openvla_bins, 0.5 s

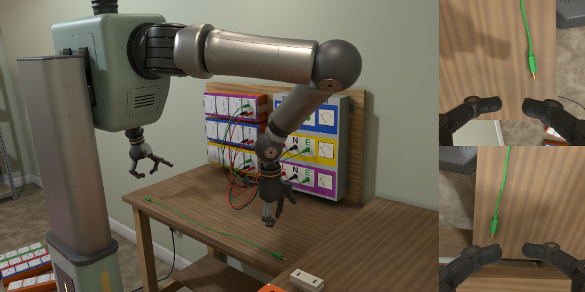R 164 219 1080, 13 92 36, 49 -38 79, 21, tips 0 -20 129, 23 102 129, 0 18 131, -23 102 130. L -298 123 1534, 20 91 35, -82 35 -45, 21, tips 0 20 129, 23 -103 129, 0 -18 131, -23 -103 129. Base. Camera 626, -6 -96 -28

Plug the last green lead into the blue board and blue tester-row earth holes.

126 174 124 127 171 148 42 128 128 128 128 128 128 128 128 128 128 128 128 128 171 114 117 80 129 43 128 128 128 128 128 128 128 128 128 128 128 128 128 128 128
